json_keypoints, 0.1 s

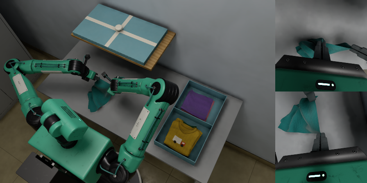R 494 117 170, 28 49 -82, 96 -8 28, 2. L 493 240 170, 37 -22 -90, -4 -97 22, 2. Base. Camera -51 -509 1452, 39 32 -86, 52 -85 -8
{"right": {"points": [459.9, 57.8, 268.9, 483.6, 117.5, 166.9, 504.3, 115.8, 173.1]}, "left": {"points": [449.0, 266.9, 278.5, 492.9, 229.6, 172.7, 493.7, 251.0, 167.7]}, "base": [0.0, 0.0, 0.000]}

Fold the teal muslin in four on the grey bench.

{"right": {"points": [463.3, 44.7, 252.6, 486.8, 104.3, 150.6, 506.0, 102.8, 156.1]}, "left": {"points": [453.3, 252.8, 263.6, 495.3, 217.4, 156.4, 496.0, 236.9, 152.1]}}
